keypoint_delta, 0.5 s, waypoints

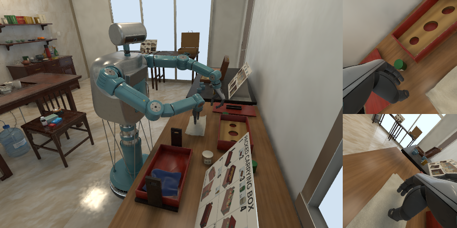R 157 622 1075, 0 100 1, 24 -1 97, 50, tips 15 14 124, 21 79 126, 4 79 126. L 309 567 1191, -40 91 9, -89 -41 21, 26, tips 15 -26 124, 21 -68 125, 4 -68 125. Base. Camera 664, -1 47 88, 100 3 0

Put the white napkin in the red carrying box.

R507525500500499500500499500t500500500i500501500m500500500 L500500500t500500500i500499500m500499499 B500500500
